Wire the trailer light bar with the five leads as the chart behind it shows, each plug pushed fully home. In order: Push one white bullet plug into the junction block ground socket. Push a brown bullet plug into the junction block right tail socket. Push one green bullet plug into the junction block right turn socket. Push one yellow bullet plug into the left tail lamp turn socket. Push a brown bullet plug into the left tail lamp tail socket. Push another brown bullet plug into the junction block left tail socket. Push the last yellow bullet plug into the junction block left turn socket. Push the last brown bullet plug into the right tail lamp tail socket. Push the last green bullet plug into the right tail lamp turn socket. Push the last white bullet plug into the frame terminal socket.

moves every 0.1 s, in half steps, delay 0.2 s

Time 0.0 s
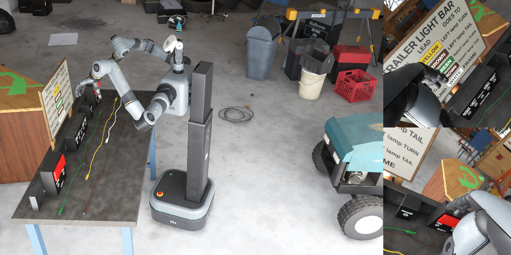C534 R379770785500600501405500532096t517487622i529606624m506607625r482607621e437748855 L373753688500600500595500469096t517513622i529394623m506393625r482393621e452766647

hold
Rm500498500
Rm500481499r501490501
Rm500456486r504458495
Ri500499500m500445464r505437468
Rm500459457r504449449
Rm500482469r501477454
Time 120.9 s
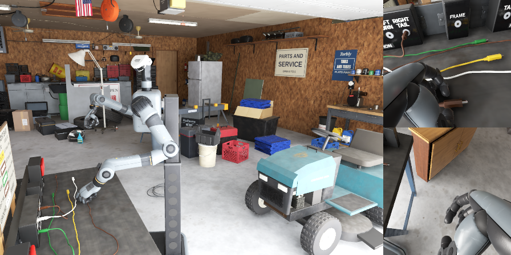C514 R315619730543589483410542492011t517527607i526565609m506544575r487540567e387601787 L360681570482589541578487561011t517473608i526435609m506456575r487460567e469619597

L500500500
hold
Lt500495500i499505500
L500502500
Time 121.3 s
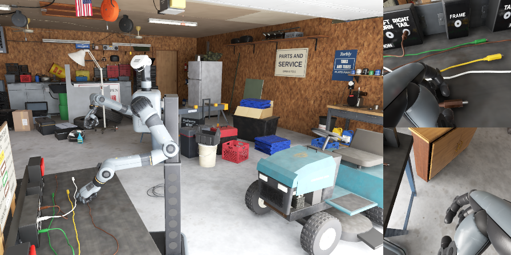C514 R314619730543589483410542492011t517527607i526565609m506544575r487540567e387601787 L360681570482589542578487561011t517473608i526435609m506456575r487459567e470619597

Li499505500
Li499505500
Li499505500
Lt500499500i499505500
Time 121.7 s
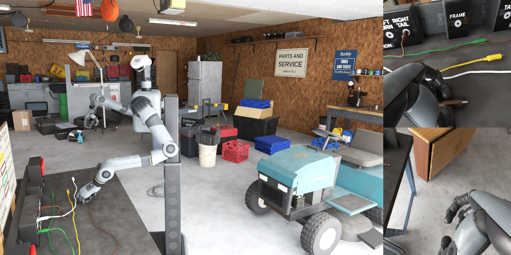C514 R314619730543589483410542492011t517527607i526565609m506544575r487540567e387601787 L360681570482589542578487561004t517469608i525439609m506456575r487459567e469619597

Lt500501499i500502499
Lt501495498i500505497m500500498r500500498
L500502500t501491496i499509495m500500497r500500497
Lt501489496i499510495m500500497
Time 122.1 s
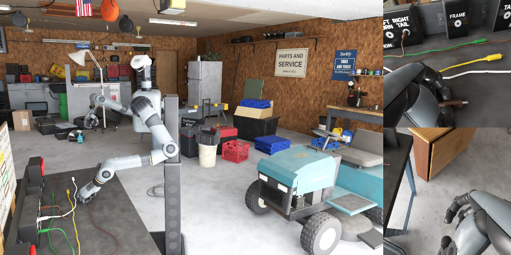C514 R314619730543589483410542492011t517527607i526565609m506544575r487540567e387601787 L360681570482589542578487561002t517468608i525444609m506456575r487459567e469619597

Lt501493498i499506497m500500497r500500497
Lt502492498i500507497m500500497r500500497
Lt502491497i499508496m500500497r500500497
Lt502490496i499509495m500500497r500500497
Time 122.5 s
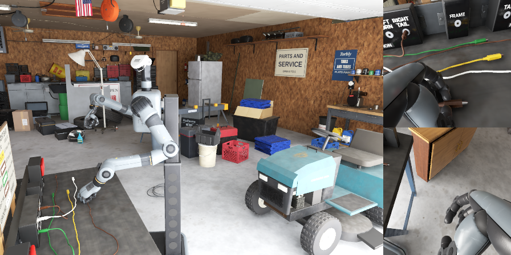C514 R315619730543589483410542492011t517527607i526565609m506544575r487540567e387601787 L360681570482589542578487561000t517467607i525445608m506456572r487459564e469619597

Lt502489496m500500497
Lm500500497r500499497
Lm500500497
hold
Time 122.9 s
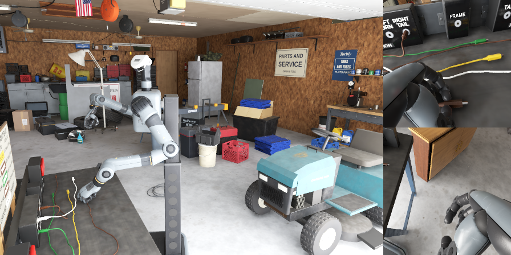C514 R315619730543589483410542492011t517527607i526565609m506544575r487540567e387601787 L360681570482589542578487561000t517467607i525445609m506456568r487459560e469619597

Li499510494m500499498r500499498
hold
hold
L500490497500498500500
L502476496501496501500
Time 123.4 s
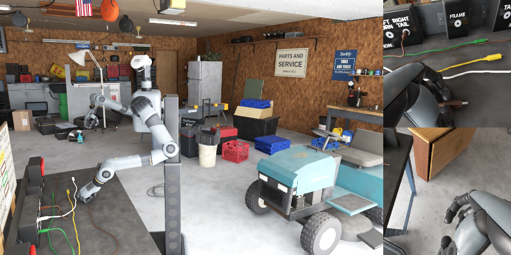C514 R315619730543589483410542492011t517527607i526565609m506544575r487540567e387601787 L360681570482589542578487561000t517467607i525445609m506455564r486458556e469619597

L501458486501488501500t502492497i499507496m500500499
L503444476501478501500t502495498i500505498
L503436468503470503500
L503438465502466506500t502494498i500506497
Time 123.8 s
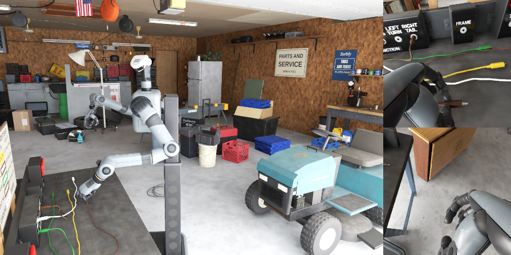C514 R314619729543589483410542492011t517527607i526565609m506544575r487540567e387601787 L360675567479589541573487567000t516467608i525445609m506455563r486458556e470619598

L504450462501464504500t502493497i500507496
L504462459503464503500t502492497i499508496
L502472458503464503500t502491496i499509495
L502480460501464504500t502492497i499507496
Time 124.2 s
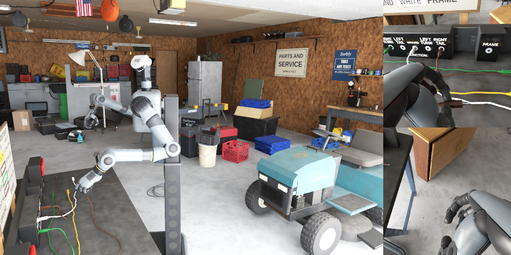C514 R314619730543589483410542492011t517527607i526565609m506544575r487540567e387601787 L360662559466587535554488583000t516467608i525445609m506455563r486458556e471621604

L502482460501464504500t502493497e485512513
L502482460503464503500t502492497e490504495
L502484458503466503500t502493497e492504488
L504488456501466504500t502494498i500505497e488506489
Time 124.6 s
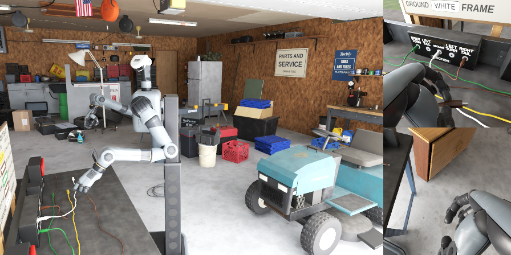C514 R314619730543589483410542492011t517527607i526565609m506544575r487540567e387601787 L361657550455585526530487595000t516467608i525445609m506455563r486458556e467624609

L503490455501464504500e480512496
L501494456502464506500e478512493
L500498455504464504500t502494497e478508487
L502502451503464503500e469512490
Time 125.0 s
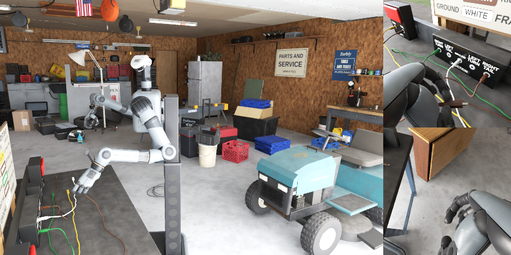C514 R315619730543589483410542492011t517527607i526565609m506544575r487540567e387601787 L361655540446583514504486599001t516467608i525445609m506455563r486458556e464626607

L502508448501464504500e460518498
L502512448501464504500e455522500
L502514445503464503500e451520498
L502518445503464503500e448518495
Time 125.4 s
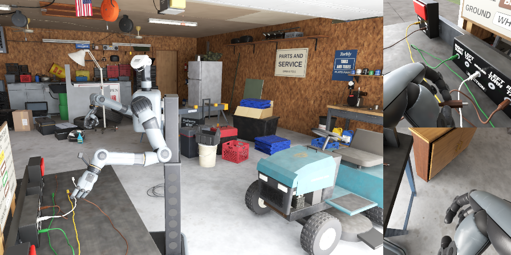C514 R315619730543589483410542492011t517527607i526565609m506544575r487540567e387601787 L361656528441581500478484596001t516467608i525445609m506455563r486458556e457628605

L502520445500462503500e448514493
L501522443500462503500t502493497i500506496
L498524443501464504500t502492497i499507496
L495528446503466503500t502491496i499508495
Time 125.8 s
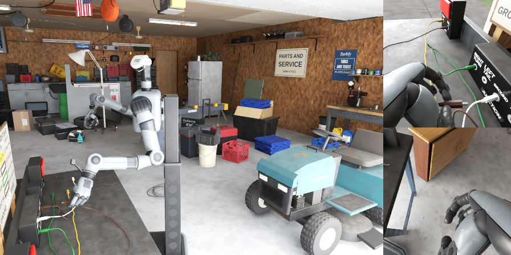C514 R314619730543589483410542492011t517527607i526565609m506544575r487540567e387601787 L362659516441579485453481586001t516467608i525445609m506455563r486458556e446632604

L484536455503470503500t502490496i499509495
L471542467500474503500t502489495i499510494
L466544477500478503500t503489495
L468540485501484501500
